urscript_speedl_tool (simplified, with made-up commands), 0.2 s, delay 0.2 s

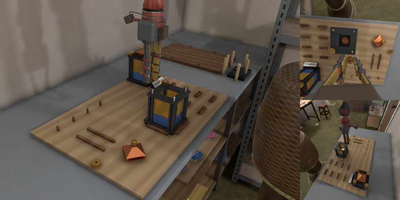R 15 358 778, -1 100 0, -45 0 -89, 23. Camera 546, 2 50 87, 100 -5 0

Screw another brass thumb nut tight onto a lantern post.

speedl(in_tool([-0.001, 0.001, 0.043, 0.02, 0.01, -0.05]), a=5)
rq_move(229)
